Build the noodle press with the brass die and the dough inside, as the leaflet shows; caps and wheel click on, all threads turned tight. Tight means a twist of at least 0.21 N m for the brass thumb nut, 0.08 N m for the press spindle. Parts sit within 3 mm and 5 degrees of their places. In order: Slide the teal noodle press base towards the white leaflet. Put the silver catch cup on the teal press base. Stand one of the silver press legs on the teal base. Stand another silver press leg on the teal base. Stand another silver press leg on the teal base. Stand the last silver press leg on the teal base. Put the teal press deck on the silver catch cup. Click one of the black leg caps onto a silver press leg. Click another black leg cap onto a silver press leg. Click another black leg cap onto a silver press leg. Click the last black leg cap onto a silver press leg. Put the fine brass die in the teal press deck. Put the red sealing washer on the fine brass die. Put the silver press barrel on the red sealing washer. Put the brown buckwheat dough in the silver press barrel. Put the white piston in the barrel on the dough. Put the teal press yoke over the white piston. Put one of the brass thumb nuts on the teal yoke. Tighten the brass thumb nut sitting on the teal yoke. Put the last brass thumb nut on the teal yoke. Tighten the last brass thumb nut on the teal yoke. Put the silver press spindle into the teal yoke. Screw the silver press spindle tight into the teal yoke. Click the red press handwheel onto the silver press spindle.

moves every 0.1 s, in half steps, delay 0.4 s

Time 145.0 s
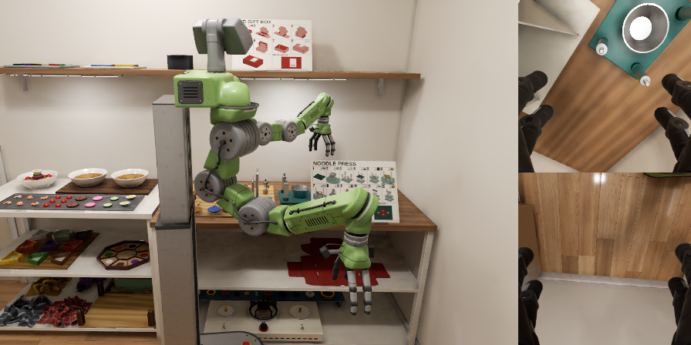C517 R567647460500600500488500599126t518426647i518574647m482574647r482426647e503609496 L584611709500600499442501582106t519561647i518439647m482440647r482561647e532576660

L392528518501492502500
L390530508501492502500
L390530499500490500500
L391528487500490500500
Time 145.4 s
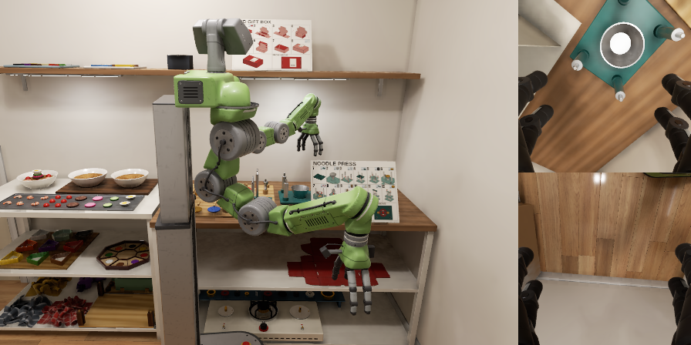C517 R567647460500600500488500599126t518426647i518574647m482574647r482426647e503609496 L567614715501600499439501579106t519561647i518439647m482440647r482561647e522578661

L392528478501490502500
L394530468501490502500
L398530458499492503500
L405530448499492503500
